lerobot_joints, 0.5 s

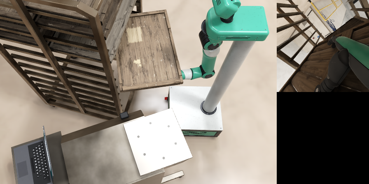R joints -12 -14 116 -96 -66 -20, 492 -176 1076, -6 -96 27, 100 -7 -5, 119, tips 21 -45 130, 30 160 130, 6 160 132. Camera 434 1003 2758, 5 -43 -90, -100 -4 -4
{"j1.pos": -11.9, "j2.pos": -13.7, "j3.pos": 115.9, "j4.pos": -96.4, "j5.pos": -66.1, "j6.pos": -20.4, "grip.pos": 100, "thumb_x.pos": 21.0, "thumb_y.pos": -44.7, "thumb_z.pos": 129.7, "index_x.pos": 30.0, "index_y.pos": 159.8, "index_z.pos": 130.4, "middle_x.pos": 5.8, "middle_y.pos": 160.3, "middle_z.pos": 131.6}

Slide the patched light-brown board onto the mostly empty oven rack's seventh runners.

{"j1.pos": -4.7, "j2.pos": -13.5, "j3.pos": 116.3, "j4.pos": -93.9, "j5.pos": -61.3, "j6.pos": -20.2, "grip.pos": 100, "thumb_x.pos": 12.8, "thumb_y.pos": -43.3, "thumb_z.pos": 130.0, "index_x.pos": 30.0, "index_y.pos": 159.4, "index_z.pos": 130.5, "middle_x.pos": 0.5, "middle_y.pos": 158.5, "middle_z.pos": 132.5}
